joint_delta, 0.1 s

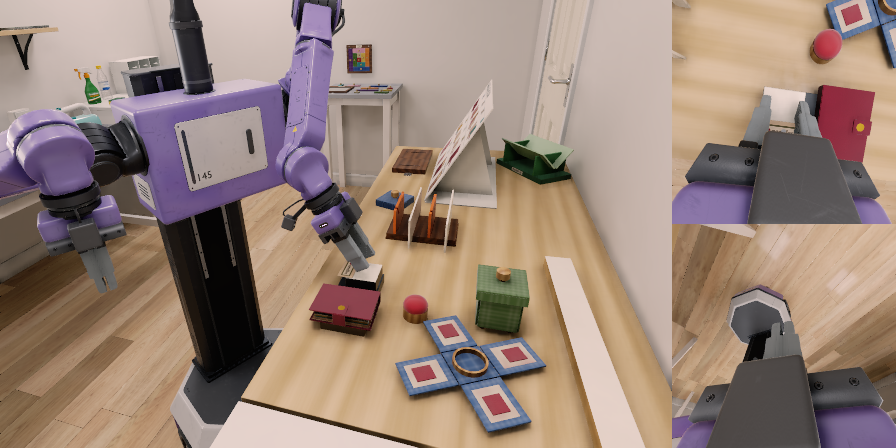R joints 149 93 50 136 -29 -132 103, 334 -325 955, -1 1 -100, -15 -99 -1, 3. L joints 148 -7 36 114 -55 -53 131, 478 77 875, 43 28 -86, 49 -87 -4, 33. Torso joints 658. Base. Camera 961 -382 1303, -68 56 -47, 65 75 -5

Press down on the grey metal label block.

R486374498472479664407503 L499486527497507428437499 B500500500
